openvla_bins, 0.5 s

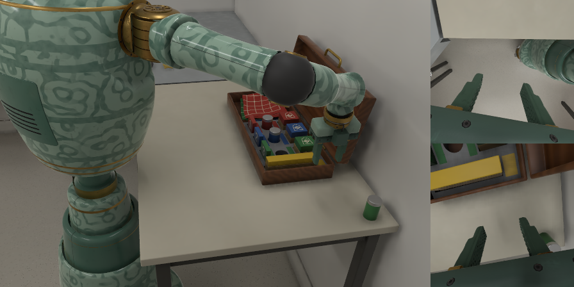R 296 37 1042, -1 77 64, 98 -11 14, 53. L -356 -300 1387, -1 82 57, -4 57 -82, 60. Base. Camera 1537, 1 -83 -56

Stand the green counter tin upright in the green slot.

183 166 91 118 131 122 132 128 128 128 128 128 128 139 128 128 128
